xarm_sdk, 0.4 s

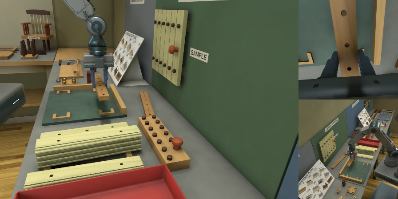R 480 177 930, 1 0 -100, 98 22 1, 36. Base. Camera 581 -661 1212, 11 92 -38, 99 -10 5
arm.set_servo_cartesian([479.5, 176.9, 929.5, 179.6, -0.1, 102.7])
arm.set_gripper_position(275)
base.move(0.0, 0.0, 0.0)

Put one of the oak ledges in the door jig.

arm.set_servo_cartesian([410.6, 232.9, 934.8, 179.8, -0.2, 102.7])
arm.set_gripper_position(172)
base.move(0.1, 0.0, 0.0)
